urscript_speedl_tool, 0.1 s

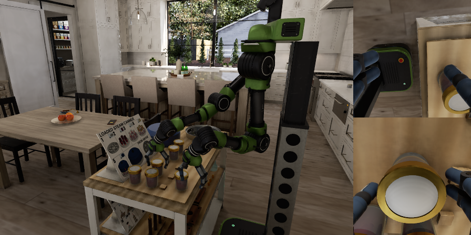R -111 639 1164, 2 100 0, 98 -2 -20, 84, tips 0 -51 145, 12 50 147, -12 50 147. L 69 576 895, 2 100 -1, -84 2 54, 83, tips 0 51 146, 12 -50 146, -12 -49 146. Base. Camera 1516, 0 29 96, 100 0 0

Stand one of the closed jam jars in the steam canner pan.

speedl(in_tool([0.000, 0.000, 0.000, 0.00, 0.00, 0.00]), a=5) # right
rq_move(103) # right
set_thumb([0.000, 0.097, 0.001]) # right
set_index([0.000, -0.085, 0.006]) # right
set_middle([0.000, -0.079, -0.001]) # right
speedl(in_tool([0.000, 0.000, 0.000, 0.00, 0.00, 0.00]), a=5) # left
rq_move(85) # left
set_thumb([0.000, 0.000, 0.000]) # left
set_index([0.000, 0.000, 0.000]) # left
set_middle([0.000, 0.000, 0.000]) # left
set_base([0.000, 0.000, 0.00])
